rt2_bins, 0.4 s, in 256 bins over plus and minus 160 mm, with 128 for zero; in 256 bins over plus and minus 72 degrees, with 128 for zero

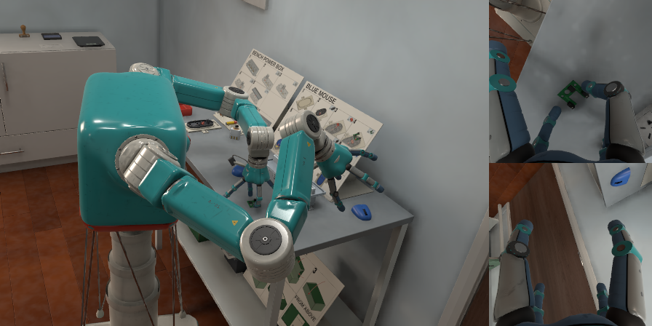R 522 -314 270, 77 -5 -64, 60 38 70, 126, tips 0 -73 123, 72 0 123, 0 72 123, -72 0 123. L 376 2 22, 1 1 -100, -4 100 1, 46, tips 0 30 123, 96 0 108, 0 -30 123, -93 0 111. Base. Camera -8 -1124 795, 25 84 -48, 97 -24 10

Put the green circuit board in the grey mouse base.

0 128 128 128 128 128 128 0 128 128 128 128 128 128 128 128 128 128 128 128 136 129 121 128 128 128 216 128 123 127 127 128 129 128 132 127 128 128 128 128 128 128
